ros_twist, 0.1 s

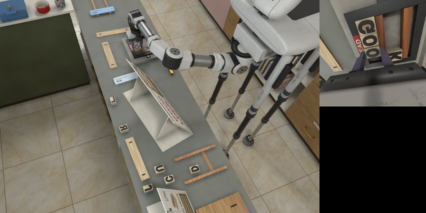R 619 -470 53, -1 -1 -100, -100 8 0, 41. Base. Camera 1050 626 1212, -27 -46 -84, -90 44 4

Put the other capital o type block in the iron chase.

twist: {linear: {x: -0.004, y: 0.001, z: -0.013}, angular: {x: 0.00, y: 0.00, z: 0.00}}
gripper: {position: 0.035}
cmd_vel: {linear: {x: 0.000, y: 0.000}, angular: {z: 0.00}}
